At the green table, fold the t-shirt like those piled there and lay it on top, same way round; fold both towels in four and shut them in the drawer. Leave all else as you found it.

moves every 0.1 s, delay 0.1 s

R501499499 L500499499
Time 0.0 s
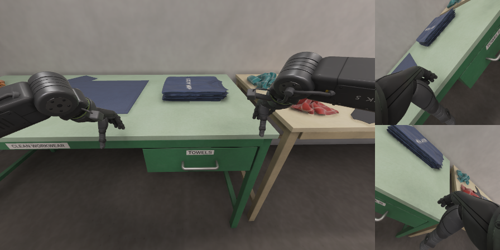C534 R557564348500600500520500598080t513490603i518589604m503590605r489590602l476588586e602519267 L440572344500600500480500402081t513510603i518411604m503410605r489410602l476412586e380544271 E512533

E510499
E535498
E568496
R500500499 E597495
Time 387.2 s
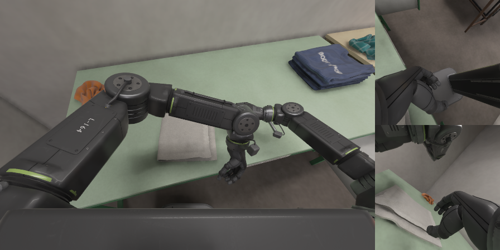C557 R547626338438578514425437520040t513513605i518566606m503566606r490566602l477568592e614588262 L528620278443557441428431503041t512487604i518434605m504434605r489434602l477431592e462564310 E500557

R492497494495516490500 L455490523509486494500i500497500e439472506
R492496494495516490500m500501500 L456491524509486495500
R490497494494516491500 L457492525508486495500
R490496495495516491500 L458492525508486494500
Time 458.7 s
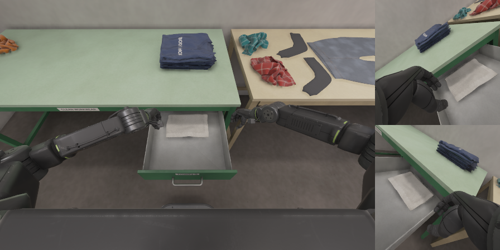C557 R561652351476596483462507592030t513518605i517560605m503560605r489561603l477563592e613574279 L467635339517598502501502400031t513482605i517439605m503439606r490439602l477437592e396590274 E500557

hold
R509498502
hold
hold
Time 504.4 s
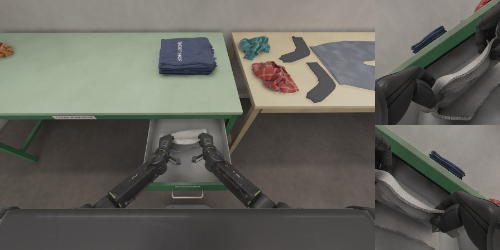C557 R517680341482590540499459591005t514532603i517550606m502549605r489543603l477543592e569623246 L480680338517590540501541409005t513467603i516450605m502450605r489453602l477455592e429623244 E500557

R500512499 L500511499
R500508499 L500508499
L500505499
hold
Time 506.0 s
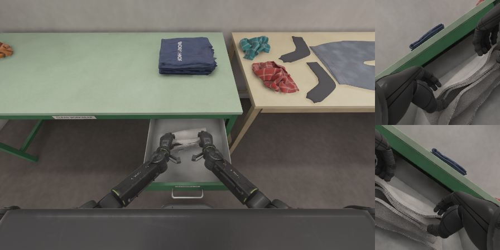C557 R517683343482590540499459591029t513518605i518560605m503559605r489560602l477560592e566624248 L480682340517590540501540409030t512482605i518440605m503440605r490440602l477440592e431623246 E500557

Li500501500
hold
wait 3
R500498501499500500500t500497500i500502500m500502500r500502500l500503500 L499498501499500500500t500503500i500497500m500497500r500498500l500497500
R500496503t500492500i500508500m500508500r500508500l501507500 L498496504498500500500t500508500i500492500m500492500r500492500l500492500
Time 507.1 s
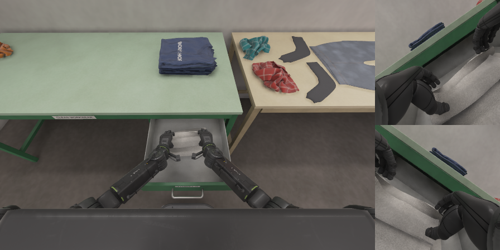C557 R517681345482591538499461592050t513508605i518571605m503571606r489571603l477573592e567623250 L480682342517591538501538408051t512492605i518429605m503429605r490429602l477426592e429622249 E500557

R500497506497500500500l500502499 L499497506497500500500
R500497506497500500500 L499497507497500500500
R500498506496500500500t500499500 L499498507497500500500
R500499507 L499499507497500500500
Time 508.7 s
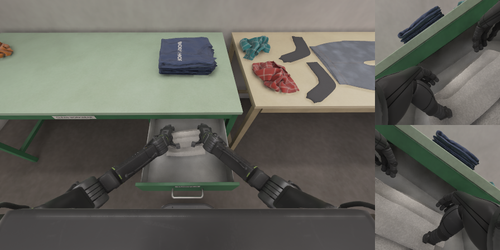C557 R517683352484597518499481598064t513501605i518577605m503577606r489578603l477576591e569619265 L479683349516597519501519402064t512499605i518423605m503422605r490422602l477424591e427618263 E500557

R500509502488500499500 L501509501488500502500
R500509501489500499500 L500509501489500501500
R500506500492500499500 L500506500492500501500
hold
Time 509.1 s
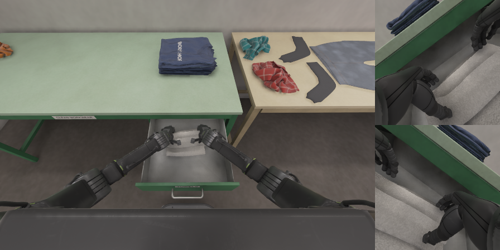C557 R517686352485599506498494600064t513501605i518577605m503577606r489578603l477576591e568616271 L479686349514599506501506400064t512499605i518423605m503422605r490422602l477424591e429616269 E500557

hold
L500500499
hold
hold
R501493493500501499500t500502500i500497500m500497500r500498500l500497500 L500491497t500499500i500503500m500503500r500503500l500503501
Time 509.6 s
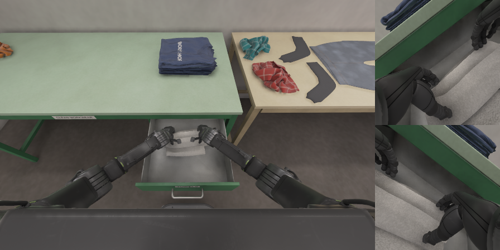C557 R517687352486599502498498600064t513501605i518577605m503577606r489578603l477576591e567615273 L479687349514599502501502400064t512499605i518423605m503422605r490422602l477424591e429615270 E500557

R501486486501502498500t500507500i500491500m500492500r500493500l500495500 L499483494501500499500t500496500i500505500m500505500r500505500l500504501
R503483479502503497500t500511500i500488500m500488500r500489500 L498474491502500498500i500505500m500505500r500505500e480497494
R503484476502504497500t500511500i500495500m500495500r500489500l499498499 L497470490i500504500m500504500r500504500
R503487476502504497500t500503500i500495500m500495500r500496500l499497500 L496466489502500498500t500497500l499498499
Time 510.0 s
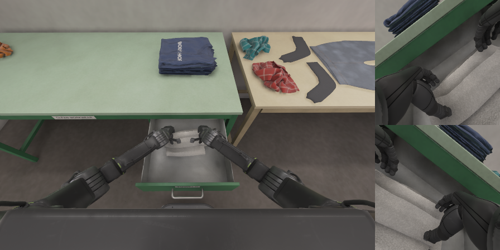C557 R517684348488599503500497600050t513507605i518569605m503570606r489572603l478571592e570616270 L479683348515599503501503400057t512496605i518427605m503427605r490426602l478429593e426615269 E500557

R502491476502503497500t500503500r500497500l500496500 L495463488502500497500t500500499i500501500m500501500l499497499
R502496475502503497500t500502500l500497500 L493458486t501490500i500506500m500503500r500501500
R503501473t501516497i500492499m500495499 L490452484502500498500t500499500i500501500m500501500l499496499
R503506471501503498500t500501500i500499500m500499500 L487446483502500498500t500499500l499497499
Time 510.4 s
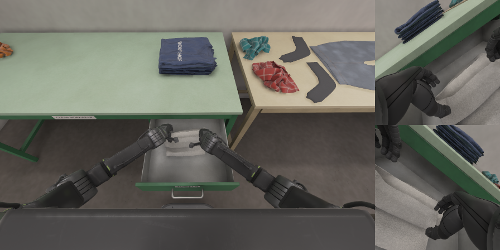C557 R518681341491599505504495600040t513512605i518565605m503565606r489566603l477567592e573618263 L478672345517598505501505400051t513493604i518430605m503429605r490428602l478430593e419613266 E500557

R503509471501502498500t500498500i500501500 L484443482502500498500l499497499e464483491
R502511474501502498500 L482445482502500498500e464480492
R501512480501502498500i500502500m500501500 L482450484502501498500i500499500
R501512487 L482457487502501498500
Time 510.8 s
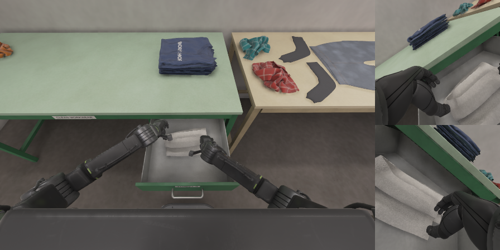C557 R520683333494600507506494600036t513515604i518564605m503564606r489566603l477567592e574620257 L473655340519598508502508400049t513492604i518430605m503430605r490429602l478430593e408609263 E500557

R500512493500501499500e497501499 L484464491502501498500
R500511497 L485469493502500498500
R500512499 L486472494502500498500
R501511499 L486474495502500498500
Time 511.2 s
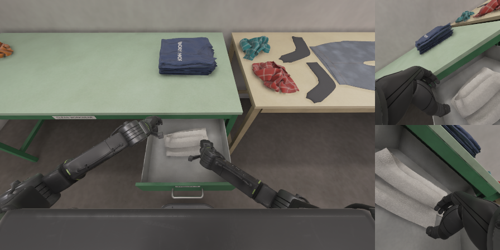C557 R520687330495600507507493599038t513514604i518564605m503565605r489566603l477567592e574621255 L468643336521597510501510400050t513492604i518429605m503430605r490429602l478430593e400603260 E500557

R501512499 L487476495502500498500
R501512499 L488479496502500498500
R501513499 L488483496
R500513500 L489487497502501498500
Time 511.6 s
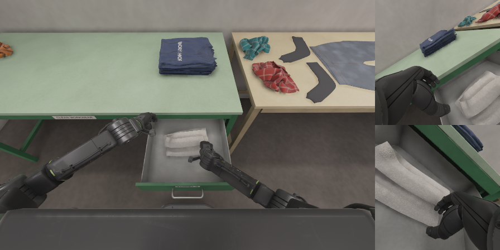C557 R520691330495600507507493599038t513514604i518564605m503565605r489566603l477567592e572621255 L464635335524596512501512401050t513492604i518429605m503430605r490429602l478430593e395599258 E500557

R500512500 L490491497
R500509500 L493494498
L496497499501500499500
hold
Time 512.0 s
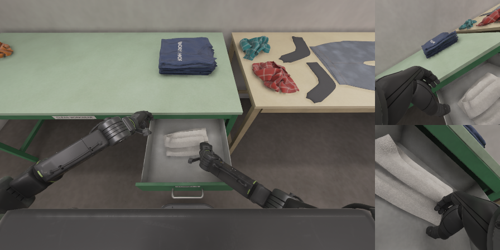C557 R520695330495600507507493599038t513514604i518564605m503564605r489566603l477567592e570622255 L461632334525596513501514401050t513492604i518429605m503430605r490429602l478430593e391596257 E500557

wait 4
Rt500501500
hold
L501500499
hold
Rm500501500
hold
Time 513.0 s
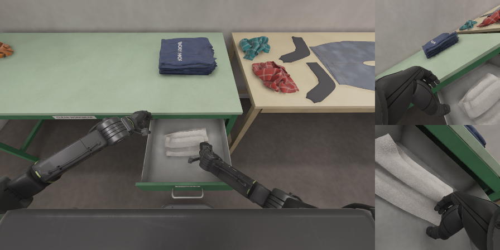C557 R520695331495600507507493600038t513514604i518564605m503565605r489566603l477567592e570622256 L460632335526596514501514401050t513492604i518429605m503430605r490429602l478430593e391596257 E500557

hold
R501502500501500500500t500505500i500496500m500496500r500494499l500495500
R501502502502500500500
R501501504503500499500i500495500m500496500r500494500l500495500
R501501504504500499500t500505500i500495500m500496500r500495500l500495500
R501501504504500500500i500496500m500496500r500495500l500495500
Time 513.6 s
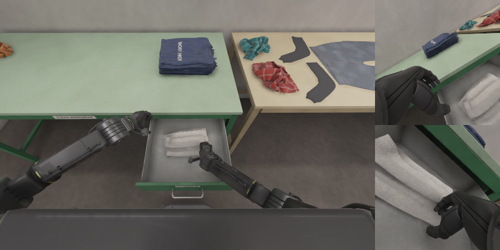C557 R520695331495600508507492599033t513515604i518561605m503561605r489560602l477562592e570622256 L460632335526596514501514401050t513492604i518429605m503430605r490429602l478430593e391596257 E500557

R501501504504500500500t500505500i500495500m500496500r500495500l500495500
R501501504505500500500t500505500i500495500m500496500r500495500l500495500
R501501503507500499500t500505500m500496500r500495500l500495500
R501501503508501499500t500506500i500495500m500496501r500495500l500495500
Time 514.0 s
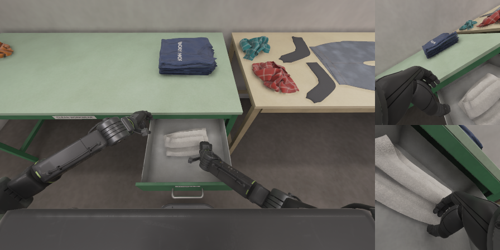C557 R520695333495599512507488599025t513518605i518555605m503556605r489554602l477556592e569622256 L460632335526596514501514401050t513492604i518429605m503430605r490429602l478430593e391596256 E500557

R501502502509500499500t500506500i500495500m500496501r500495500l500495500
R501502502510500499500t500506500i500495500m500495500r500495500l500495500
R501502501510500499500t500506500i500495500m500494500r500495500l500495500
R501501501510500499500t499506500i500494500m500494500r500495500l501495500
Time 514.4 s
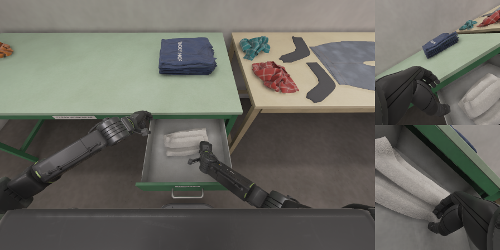C557 R520694334496598520507480598014t513523605i518550606m503551606r489548602l476550592e568622254 L460632335526596514501514401050t513492604i518429605m503430605r490429602l478430593e391596256 E500557

R501501500511500499500t499506500i500494500m500495500r500495500l501495500
R501501500511500499500t500507500i500492499m500494500r500494500l500495500
R501501499511500499500t500508500i500491498m500494500l500495500
Rt501508499i499492497m500494499l500496500
